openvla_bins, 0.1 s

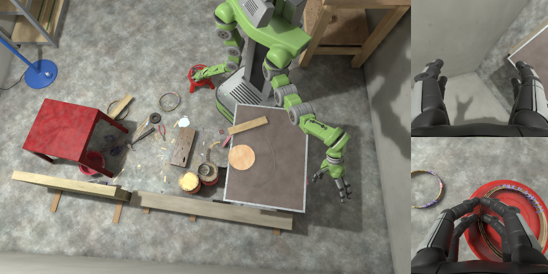R -100 -522 2384, -47 -6 88, 52 -82 22, 0, tips 18 -6 147, 18 9 147, -18 11 146, -18 -10 146. L 537 218 1177, 15 83 54, -45 -42 78, 126, tips 18 74 147, 18 -74 147, -18 -74 147, -18 74 147. Camera 2246, -6 -32 -95

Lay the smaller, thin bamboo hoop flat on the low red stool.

127 127 124 128 128 128 4 128 127 128 128 128 128 128 128 128 128 127 128 128 128 128 128 128 128 255 128 128 128 128 128 128 128 128 128 128 128 128
